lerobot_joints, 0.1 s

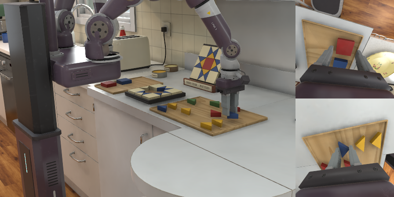R joints 39 43 30 76 0 31 -128, 403 -468 48, 1 0 -100, -100 3 0, 27. L joints 24 26 35 109 2 9 -23, 343 309 59, 1 0 -100, -5 100 0, 70. Torso joints 841. Base. Camera -617 -1460 499, 54 80 -27, 82 -57 -4
{"right_j1.pos": 39.4, "right_j2.pos": 42.6, "right_j3.pos": 29.8, "right_j4.pos": 76.3, "right_j5.pos": 0.5, "right_j6.pos": 31.0, "right_j7.pos": -128.1, "right_grip.pos": 29, "left_j1.pos": 23.6, "left_j2.pos": 26.1, "left_j3.pos": 34.9, "left_j4.pos": 109.3, "left_j5.pos": 2.2, "left_j6.pos": 9.5, "left_j7.pos": -23.1, "left_grip.pos": 75, "t1.pos": 840.8, "forward.pos": 0.0, "left.pos": 0.0, "turn_left.pos": 0.0}

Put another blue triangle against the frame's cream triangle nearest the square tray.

{"right_j1.pos": 37.4, "right_j2.pos": 37.9, "right_j3.pos": 30.4, "right_j4.pos": 80.1, "right_j5.pos": 0.4, "right_j6.pos": 31.5, "right_j7.pos": -126.2, "right_grip.pos": 26, "left_j1.pos": 23.6, "left_j2.pos": 26.1, "left_j3.pos": 34.9, "left_j4.pos": 109.3, "left_j5.pos": 2.2, "left_j6.pos": 9.5, "left_j7.pos": -23.2, "left_grip.pos": 75, "t1.pos": 840.7, "forward.pos": 0.1, "left.pos": 0.0, "turn_left.pos": 0.0}
